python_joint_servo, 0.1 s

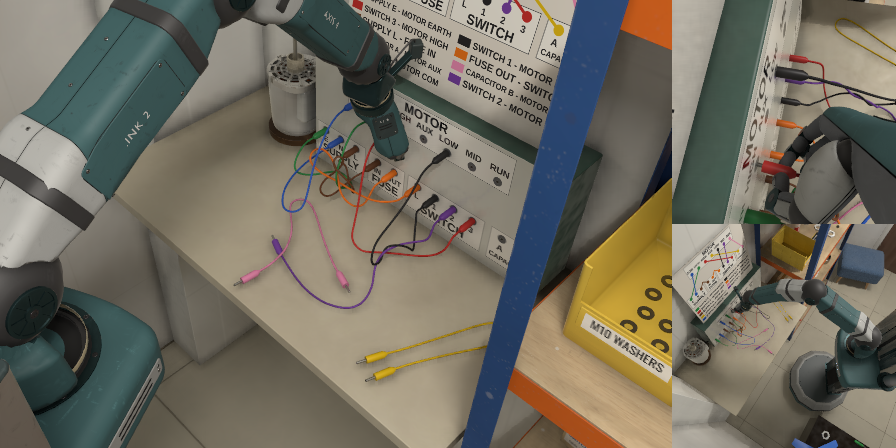R joints 19 55 80 25 130, 716 -214 977, 76 22 -61, -46 -48 -74, 0, tips 17 35 106, 19 55 107, 6 45 63. Torso joints 759. Base. Camera -258 -393 1717, 69 19 -70, 27 -96 1
arm.servo_j([0.339, 0.954, 1.395, 0.438, 2.271])
arm.gripper.move(0.000)
arm.move_thumb(0.017, 0.035, 0.106)
arm.move_index(0.019, 0.055, 0.107)
arm.move_middle(0.006, 0.045, 0.063)
torso.move(0.759)
base.move(0.000, 0.000, 0.000)

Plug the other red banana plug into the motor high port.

arm.servo_j([0.345, 0.977, 1.343, 0.462, 2.270])
arm.move_thumb(0.021, 0.053, 0.096)
arm.move_index(0.022, 0.039, 0.096)
